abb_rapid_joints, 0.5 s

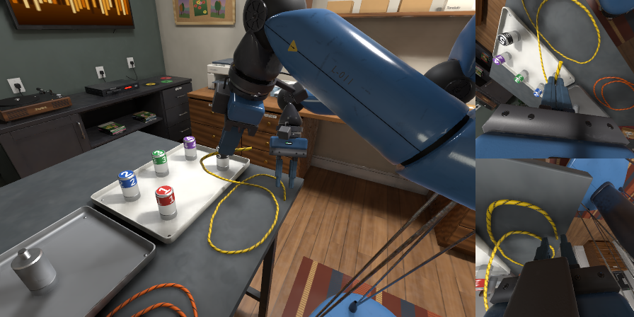R joints -32 11 75 25 -91 78, 371 74 857, -29 31 -90, -73 -68 0, 24. L joints 9 -20 139 0 -96 47, 370 262 1028, 39 6 -92, -78 56 -29, 5. Torso joints 802. Base. Camera 56 482 1223, 68 -53 -50, -61 -79 0
T_ROB_R: MoveAbsJ [-31.8,11.0,75.0,24.7,-91.3,78.2], vmax, fine, tool0;
T_ROB_R: g_MoveTo 24.0;
T_ROB_L: MoveAbsJ [9.2,-20.2,138.7,0.1,-95.6,47.2], vmax, fine, tool0;
T_ROB_L: g_MoveTo 4.9;
Set_torso [802.0];
Set_base [0.0,0.0,0.0];

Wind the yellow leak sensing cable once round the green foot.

T_ROB_R: MoveAbsJ [-32.6,11.8,70.6,24.3,-88.6,75.0], vmax, fine, tool0;
T_ROB_L: g_MoveTo 0.4;
Set_base [-0.1,0.1,0.0];
